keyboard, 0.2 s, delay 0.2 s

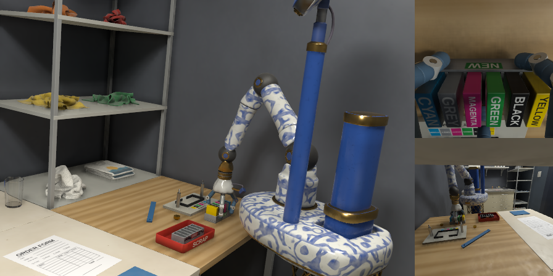R 125 658 1784, 0 100 -1, -88 0 -47, 87, tips 0 -53 146, 43 24 146, -46 27 147. Base. Camera 687, 2 19 98, 99 -10 0

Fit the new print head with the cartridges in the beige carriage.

> x4 thumb 0 3 0 index 2 1 0
